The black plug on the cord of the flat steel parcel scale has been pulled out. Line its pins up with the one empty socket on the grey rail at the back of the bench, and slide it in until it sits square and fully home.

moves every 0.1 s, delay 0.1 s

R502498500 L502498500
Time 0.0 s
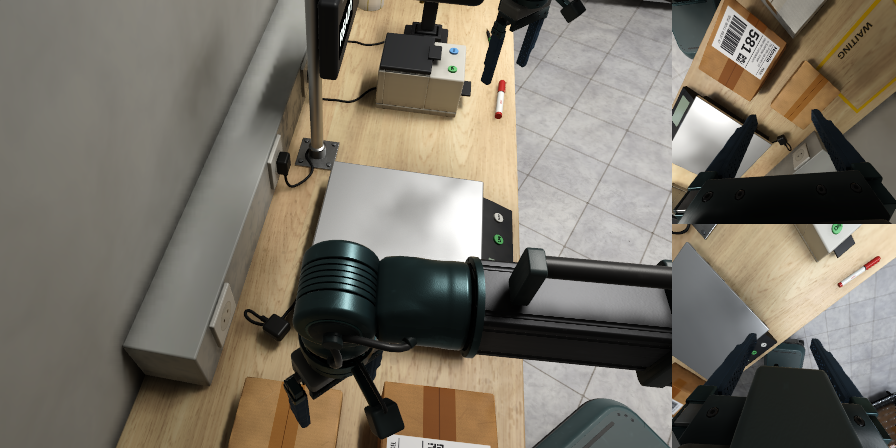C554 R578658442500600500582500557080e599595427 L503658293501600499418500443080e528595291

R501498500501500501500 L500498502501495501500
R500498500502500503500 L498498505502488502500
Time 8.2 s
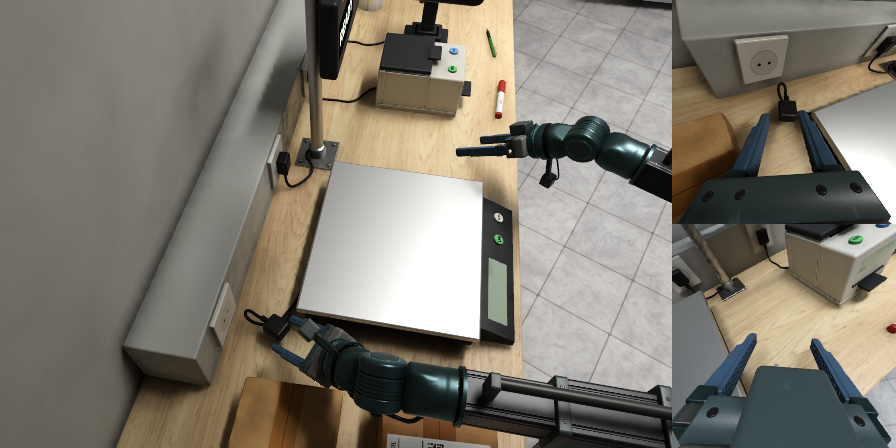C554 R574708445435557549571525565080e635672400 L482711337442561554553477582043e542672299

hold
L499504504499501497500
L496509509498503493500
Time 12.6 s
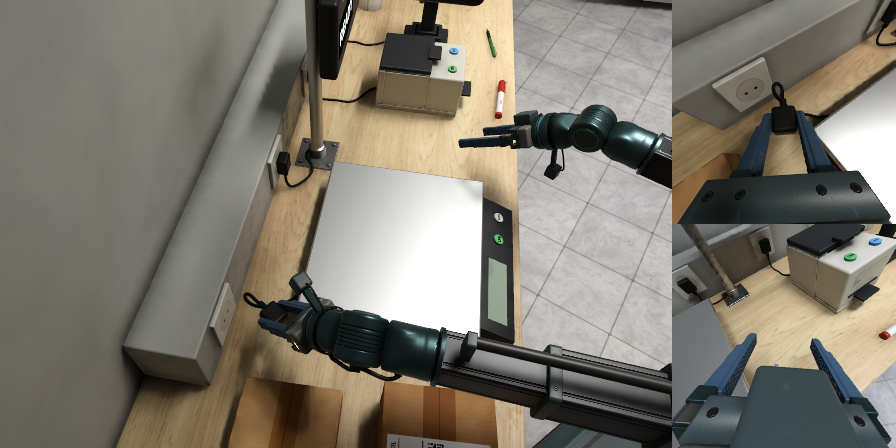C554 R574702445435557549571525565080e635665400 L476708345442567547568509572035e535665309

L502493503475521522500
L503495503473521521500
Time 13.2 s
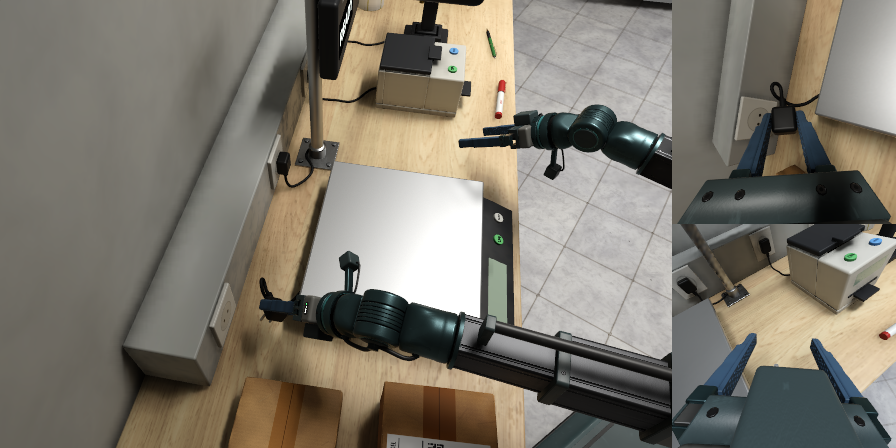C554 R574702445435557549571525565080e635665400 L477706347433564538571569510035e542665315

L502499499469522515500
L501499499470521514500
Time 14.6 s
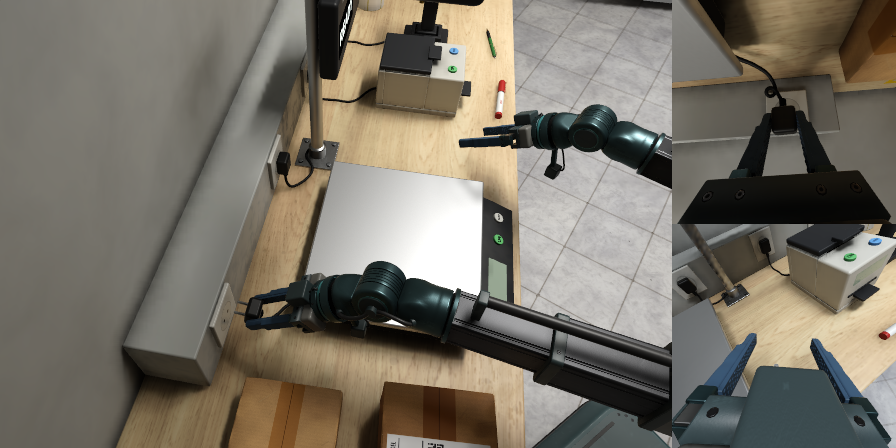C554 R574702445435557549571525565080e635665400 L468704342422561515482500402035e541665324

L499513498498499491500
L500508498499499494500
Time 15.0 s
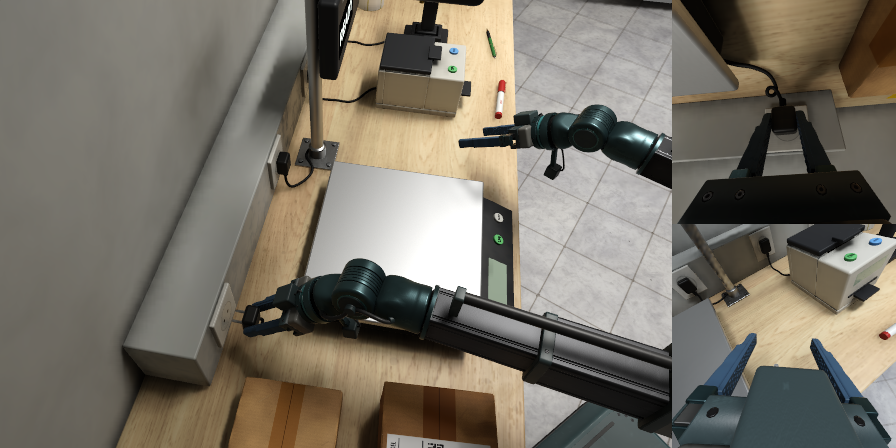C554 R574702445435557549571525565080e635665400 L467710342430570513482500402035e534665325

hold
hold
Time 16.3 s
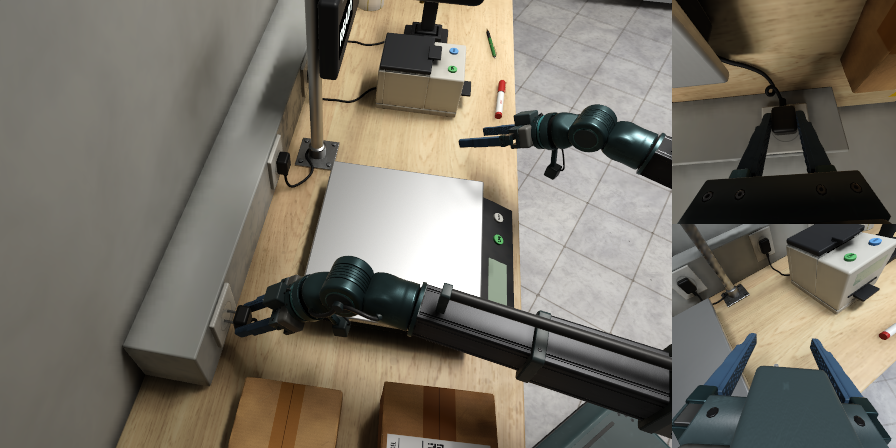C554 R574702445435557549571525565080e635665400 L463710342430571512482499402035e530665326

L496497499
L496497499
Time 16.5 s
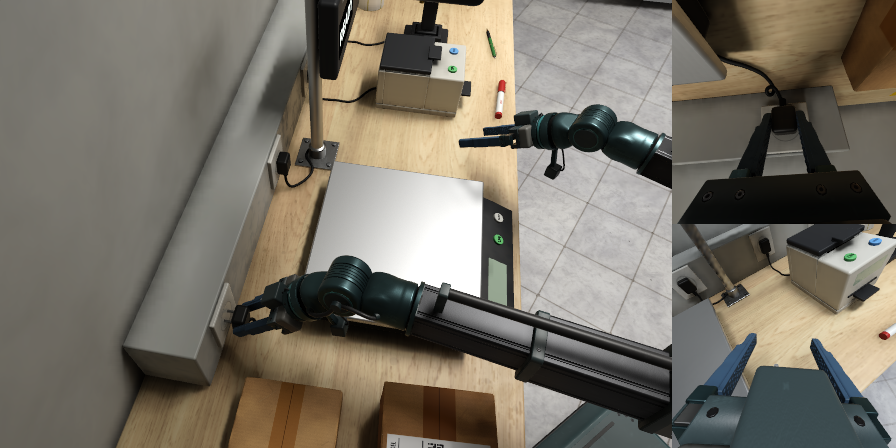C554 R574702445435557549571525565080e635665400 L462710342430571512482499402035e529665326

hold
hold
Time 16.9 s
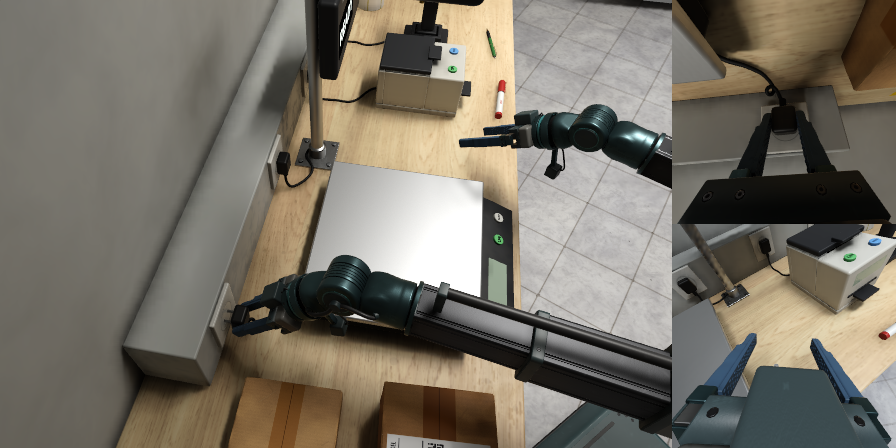C554 R574702445435557549571525565080e635665400 L462710342430571512482499402035e529665326

L489497500
L488497500
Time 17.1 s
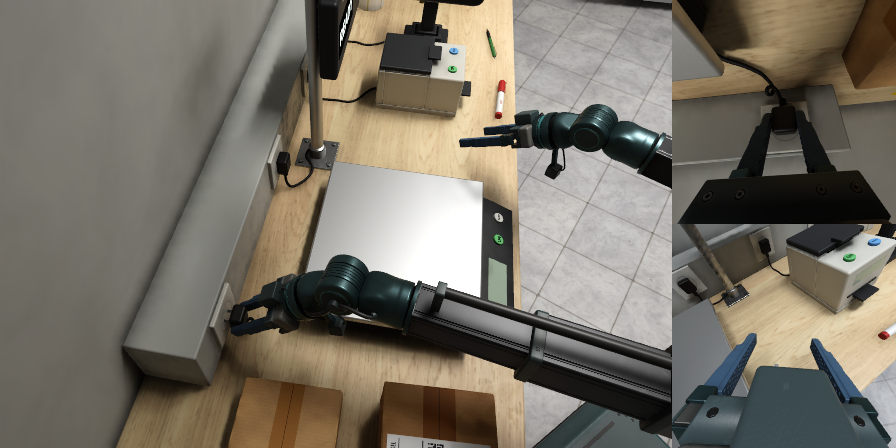C554 R574701445435557549571525565080e635665400 L461710342430571512482499402035e528665326

L488497500
L485498501
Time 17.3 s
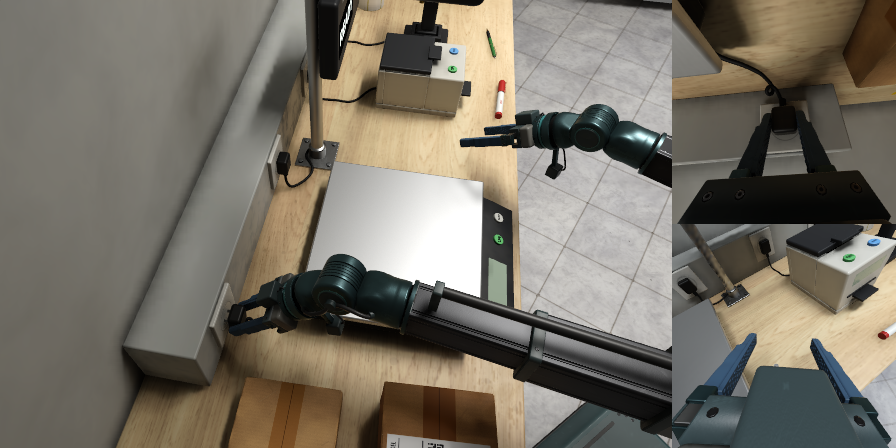C554 R575701445434557549571525565080e635665400 L461710342431571512482499402035e527665327

L483498501
L481498501
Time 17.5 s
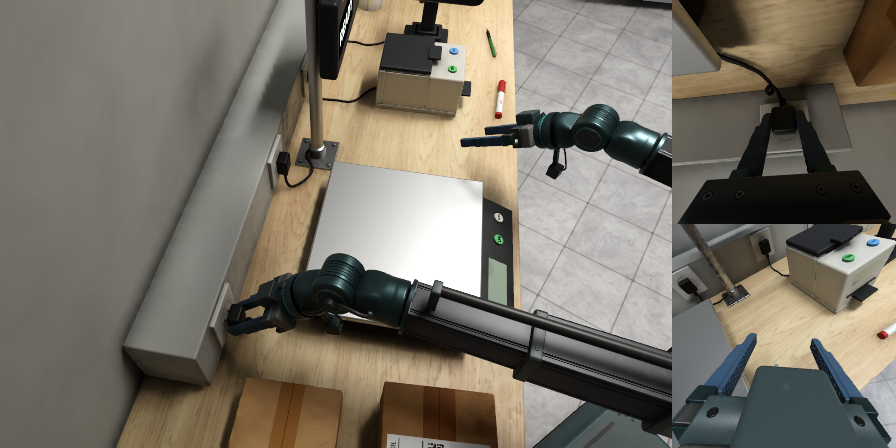C554 R575701445434557549571525565080e635665400 L460710343431571511482498402035e526665327

L482498501
L484498501
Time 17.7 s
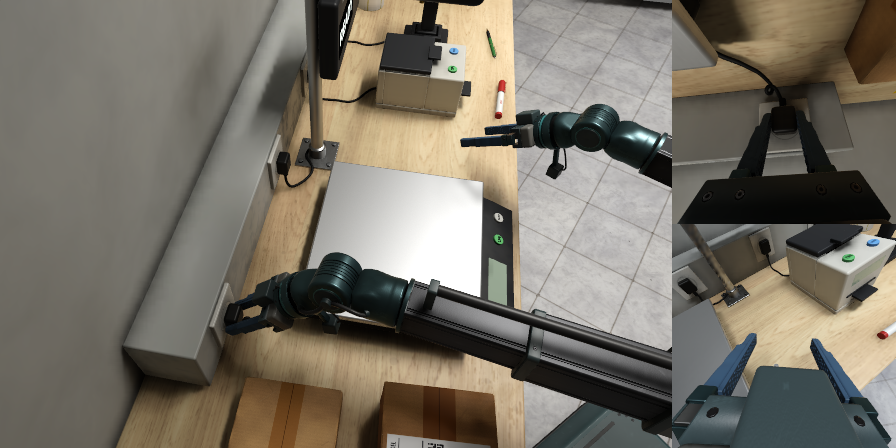C554 R575701445434557549571525565080e635665400 L459710343431571511482498402035e525665327

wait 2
L489498500
L492498500
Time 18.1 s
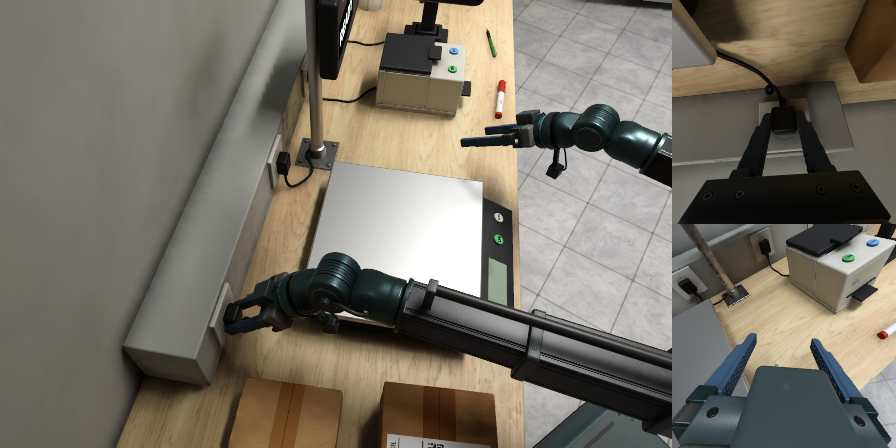C554 R575701445434557549571525565080e635665400 L459710343431571511482498402035e524665327

L496498499
L499498498
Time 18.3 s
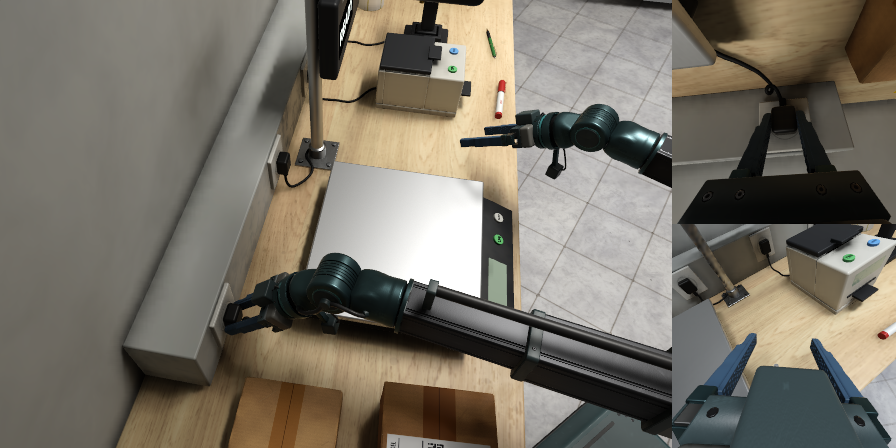C554 R575701445434557549571525565080e635665400 L459710343431571512482499402035e525665327

L500498498
L501498498
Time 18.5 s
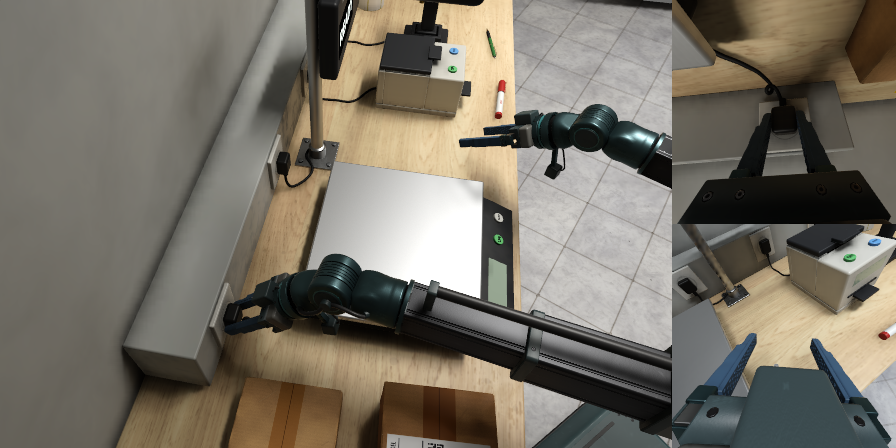C554 R574701445435557549571525565080e635665400 L459710343430571512482499402035e525665327

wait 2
L501498499500500500500
L500498499
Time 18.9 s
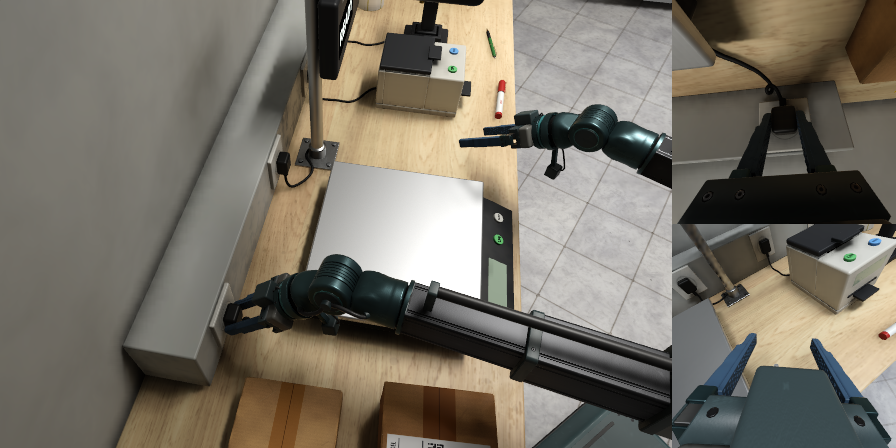C554 R574702445435557549571525565080e635665400 L459710343430570512482499402035e526665327

hold
hold
L501499499500500500517
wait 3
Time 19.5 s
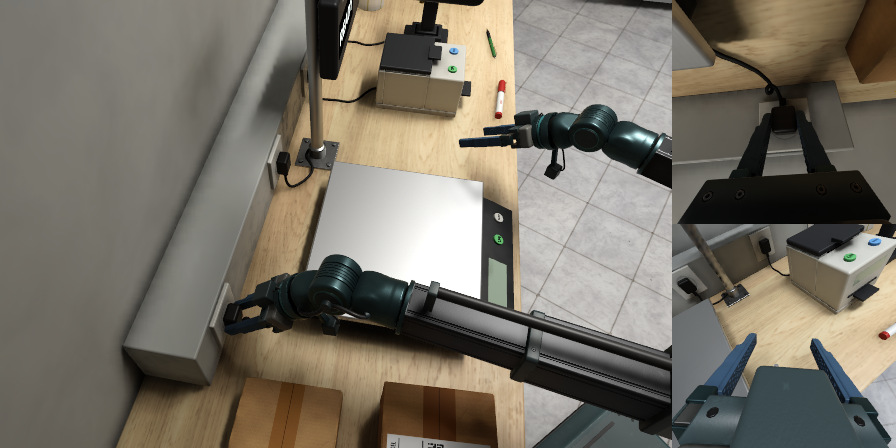C554 R574701445435557549571525565080e635665400 L459710343430570512482499402035e526665327

hold
hold
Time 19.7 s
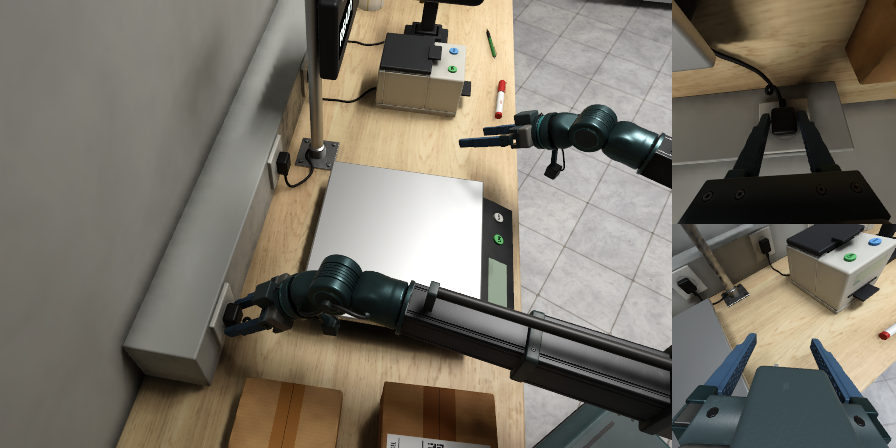C554 R574702445435557549571525565080e635665400 L459710343430571512482499402048e526665327

L504497499500499500514
L511497497
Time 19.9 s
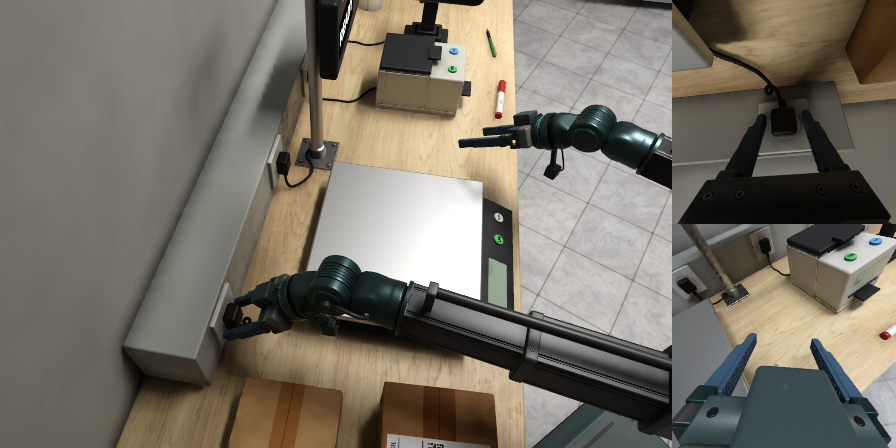C554 R574702445435557549571525565080e635665400 L459710343430571512482499402052e526665327

L519496496500500501515
L529495495500500502500
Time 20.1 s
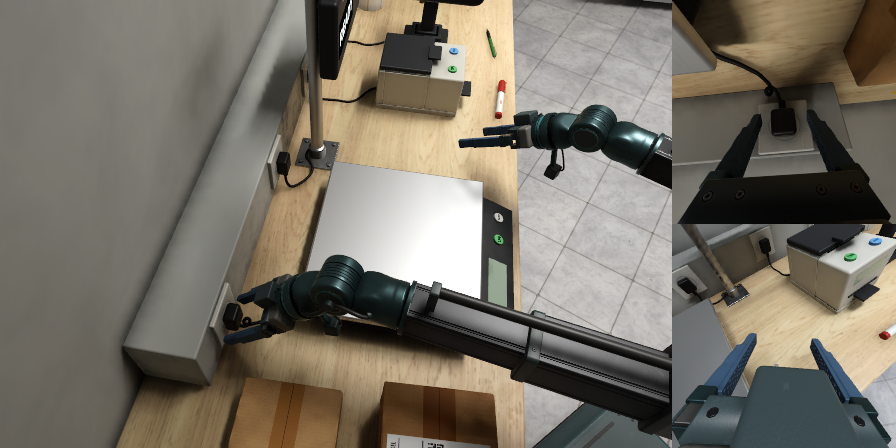C554 R574702445435557549571525565080e635665400 L461710342430570511482498402066e528665326

L535493494500500503500
L537491494501500504500
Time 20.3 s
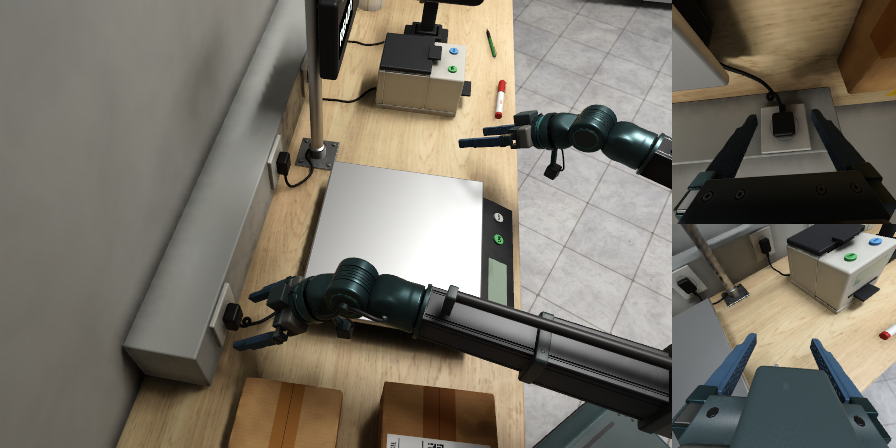C554 R574702445435557549571525565080e635665400 L466709341429570511482498402080e534665325

L534490494501500505500
L529490495501500505500
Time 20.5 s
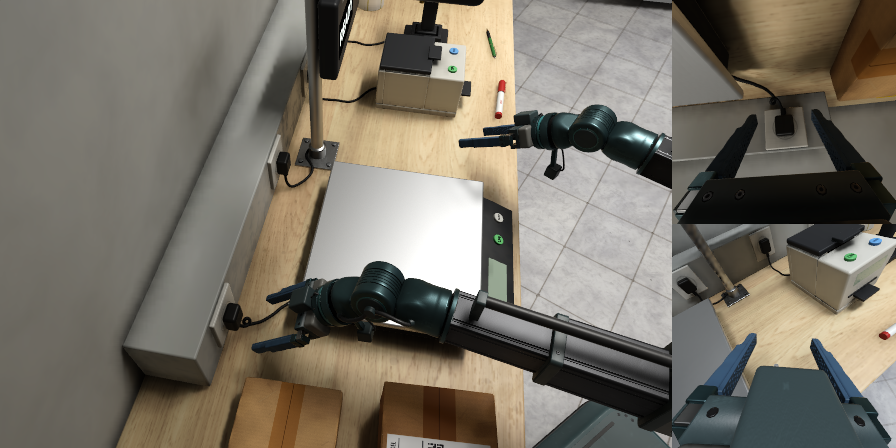C554 R574702445435557549571525565080e635665400 L474708339427567512482498402080e543665323

L523490496501500505500
L516492497501500504500
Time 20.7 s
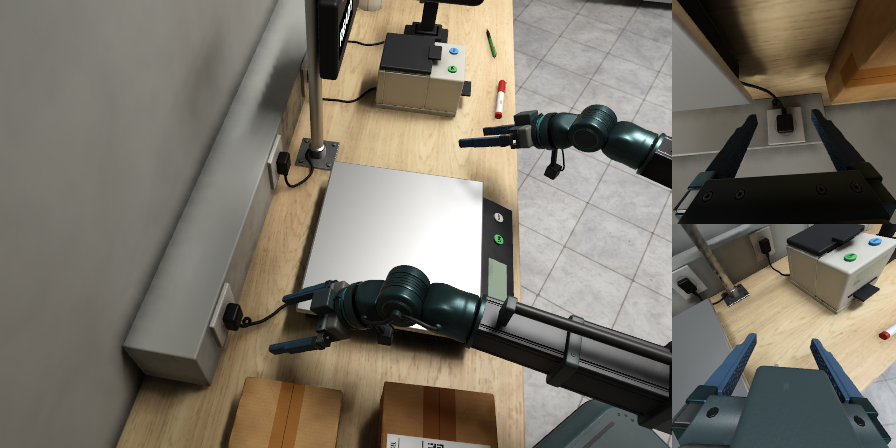C554 R574702445435557549571525565080e635665400 L481706338424564512482498402080e551665321

L510494498
L505496499500500501500
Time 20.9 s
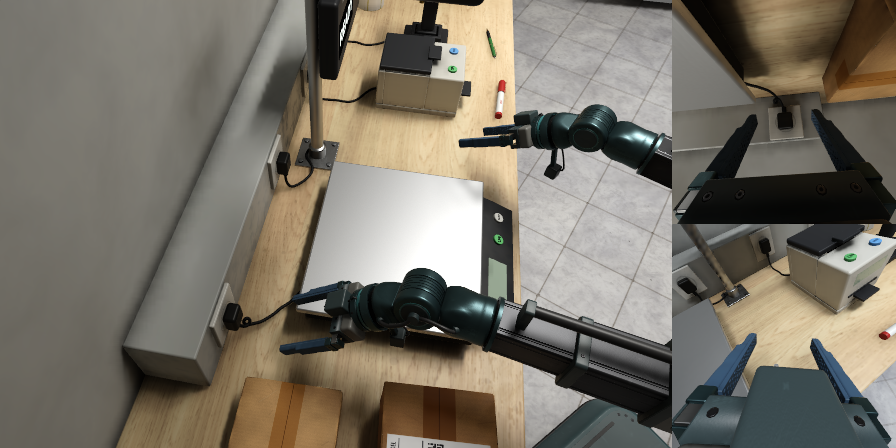C554 R574702445435557549571525565080e635665400 L484705338423562513482498402080e556665320

hold
hold
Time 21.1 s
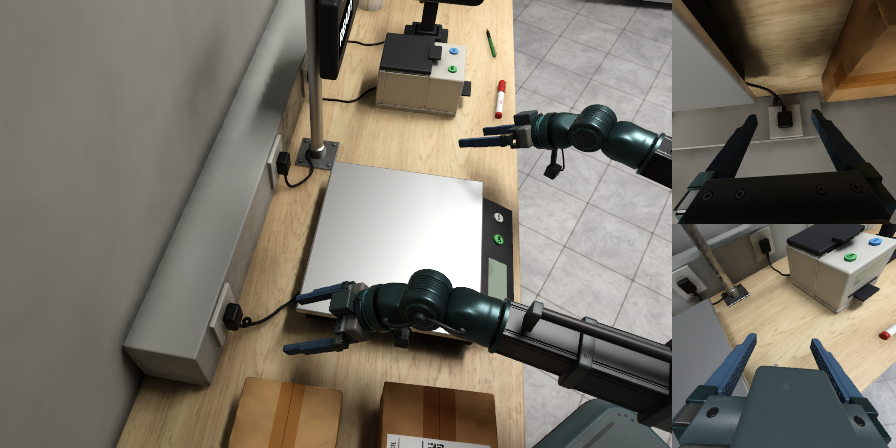C554 R574702445435557549571525565080e635665400 L485704338422561513482498402080e557665320

hold
hold
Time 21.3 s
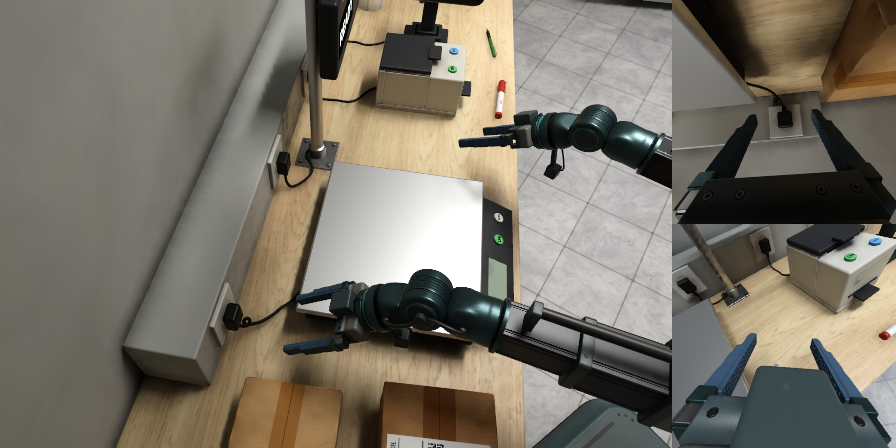C554 R574702445435557549571525565080e635665400 L485704338422561513482498402080e557665320

hold
hold
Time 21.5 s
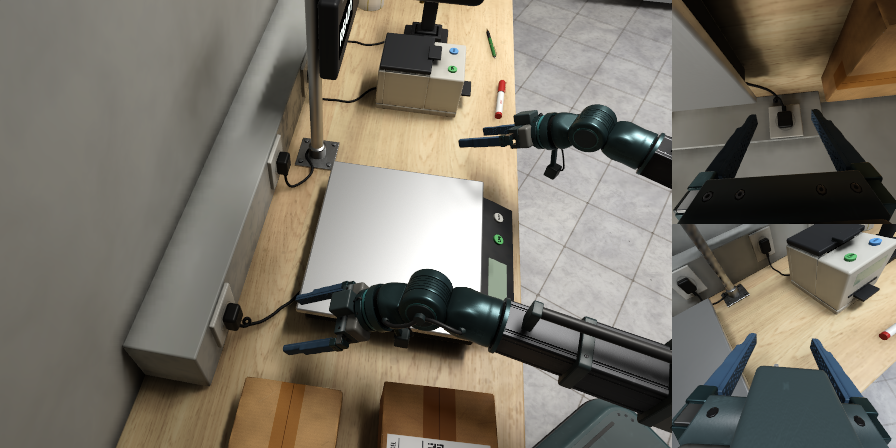C554 R574702445435557549571525565080e635665400 L485704338422561513482498402080e557665320

hold
hold
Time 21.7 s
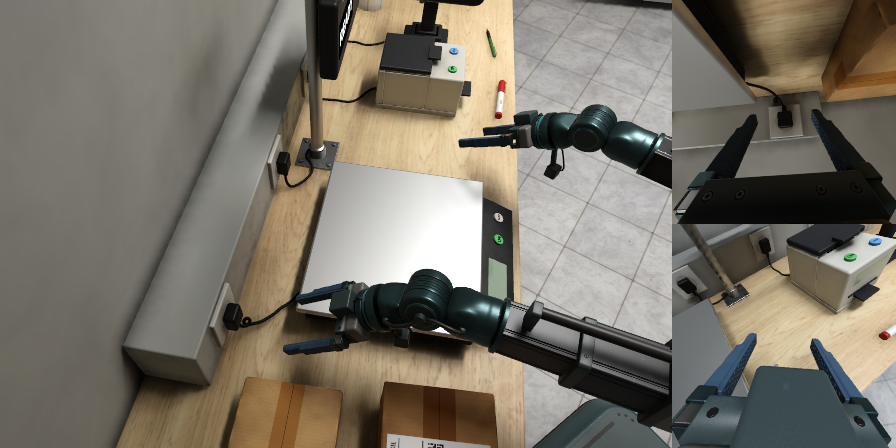C554 R574702445435557549571525565080e635665400 L485704338422561513482498402080e557665320

hold
hold
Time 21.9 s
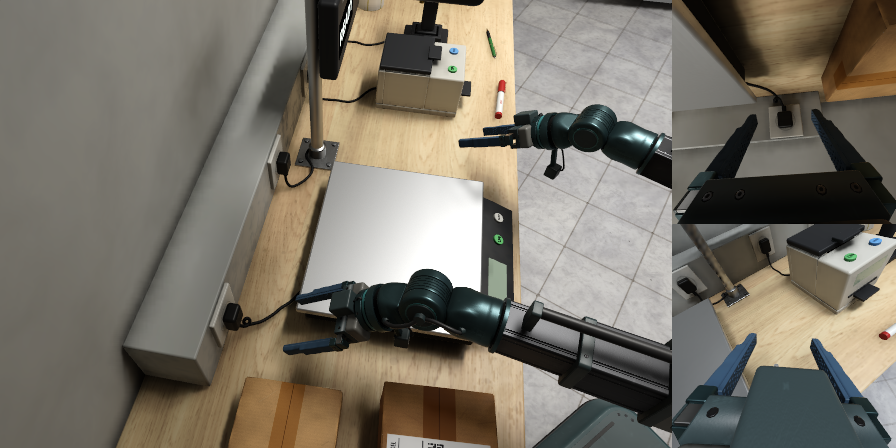C554 R574702445435557549571525565080e635665400 L485704338422561513482498402080e557665320

done
